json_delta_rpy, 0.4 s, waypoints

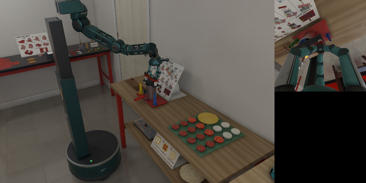R 478 -421 237, -1 0 -100, -84 -55 1, 22, tips 0 -20 152, 17 10 152, -17 10 153. Base. Camera -345 -1714 906, 40 79 -46, 88 -48 -5

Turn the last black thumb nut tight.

{"arm": {"position": {"x": -1.3, "y": 0.0, "z": -7.8}, "rotation": {"roll": 0.0, "pitch": -0.3, "yaw": -23.9}, "thumb": {"thumb_x": 0.0, "thumb_y": -0.2, "thumb_z": 0.1}, "index": {"index_x": 0.0, "index_y": -0.3, "index_z": 0.5}, "middle": {"middle_x": 0.1, "middle_y": 0.0, "middle_z": 0.0}}}
